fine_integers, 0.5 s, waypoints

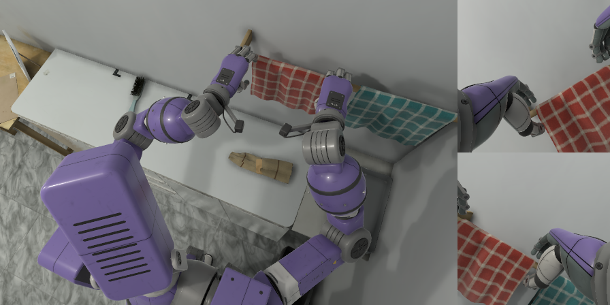R 594 -207 1315, 55 8 -83, 83 -1 55, 48, tips 14 15 125, 21 78 125, 4 78 125, -13 78 121. L 591 -2 1311, 66 -9 -75, -75 1 -66, 48, tips 15 -15 124, 21 -78 125, 4 -78 125, -13 -79 122. Base. Camera 144 -190 1965, 30 21 -93, 39 -92 -8
59391,-20699,131498,19049,19253,6621,4830,1443,1513,12460,2105,7846,12543,360,7840,12509,-1272,7844,12118,59092,-157,131141,-17868,18639,-7674,4791,1513,-1526,12442,2070,-7843,12535,387,-7790,12493,-1291,-7863,12166,0,0,0

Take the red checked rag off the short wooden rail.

62844,-20709,132769,20035,20157,5361,4830,1453,1523,12427,2101,7871,12497,363,7841,12505,-1238,7793,12147,62493,-962,132365,-18681,19347,-6846,4752,1521,-1508,12442,2066,-7845,12532,391,-7792,12490,-1288,-7871,12166,0,0,-2
